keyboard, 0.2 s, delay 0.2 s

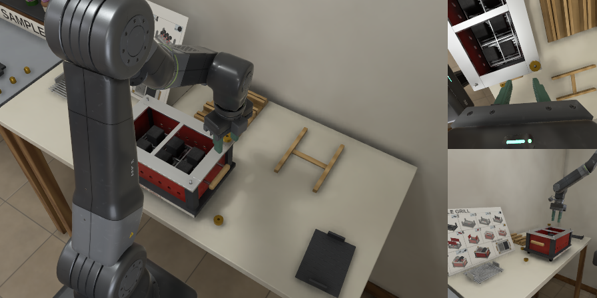R 21 799 663, -3 100 6, 72 -2 69, 44. Base. Camera 984, 1 78 63, 100 -2 0

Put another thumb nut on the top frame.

> a1 f5 s17 i3 q21 l2
